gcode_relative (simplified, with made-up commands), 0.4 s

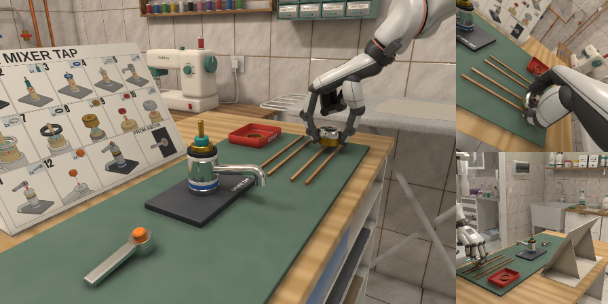R 553 10 54, -1 0 -100, 97 23 0, 40, tips 21 36 176, 35 96 178, 9 97 177, -14 58 82, -31 59 74. Camera 181 697 296, 68 -65 -35, -69 -72 -2

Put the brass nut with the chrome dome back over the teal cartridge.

G91 G1 X3.6 Y21.1 Z48.5 A0.0 B-0.2 C5.5 S24.8
M100 (ring) 0.4 1.1 -1.3
M100 (little) -0.7 0.6 -1.5
